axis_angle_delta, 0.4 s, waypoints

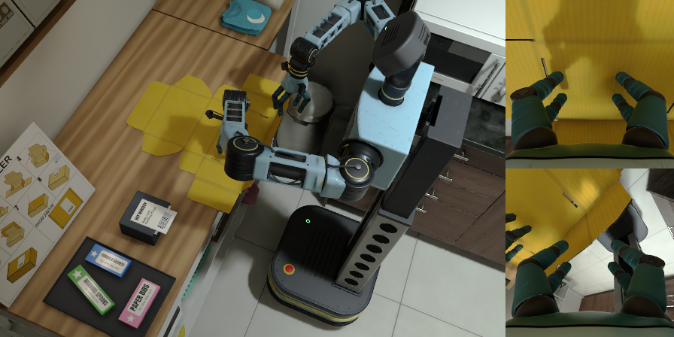R 334 -123 98, -1 27 -96, -69 -70 -19, 58, tips 19 -37 131, 19 37 131, -19 37 131, -19 -38 131. L 468 43 28, 1 0 -100, 1 -100 0, 71, tips 19 44 131, 19 -44 131, -19 -44 131, -19 44 131. Base. Camera 132 992 1520, 13 -51 -85, -92 -38 8

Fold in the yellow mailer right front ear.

right position: -1.0 -1.7 -0.3; rotation: 0.62 -0.14 0.77 19.5; gripper: 5.8; thumb: 0.0 0.0 0.0; index: 0.0 0.0 0.0; middle: 0.0 0.0 0.0; ring: 0.0 0.0 0.0
left position: -2.1 -0.1 0.0; rotation: 0.10 0.94 0.32 0.2; gripper: 7.2; thumb: 0.0 0.0 0.0; index: 0.0 0.0 0.0; middle: 0.0 0.0 0.0; ring: 0.0 0.0 0.0
base: 0.0 0.0 0.0
